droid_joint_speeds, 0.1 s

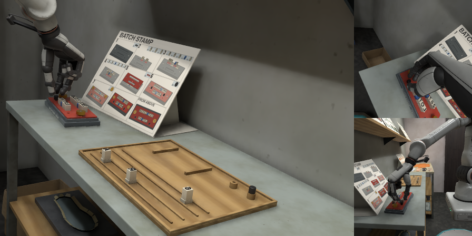R joints -26 -8 128 -4 31 -15, 477 238 70, -6 -4 -100, 86 50 -7, 15, tips 21 48 176, 34 84 178, 9 85 178, -14 57 90, -31 56 82. Torso joints 365. Base. Camera 15 -1037 388, 58 76 -27, 81 -58 12

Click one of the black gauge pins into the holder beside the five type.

[0.00, 0.00, 0.00, 0.00, 0.00, 0.00, 0.95, 0.000, 0.020, 0.000, 0.000, -0.019, 0.000, 0.000, -0.020, 0.000, 0.000, 0.000, 0.000, 0.000, 0.000, 0.000, 0.000, 0.000, 0.000, 0.00]
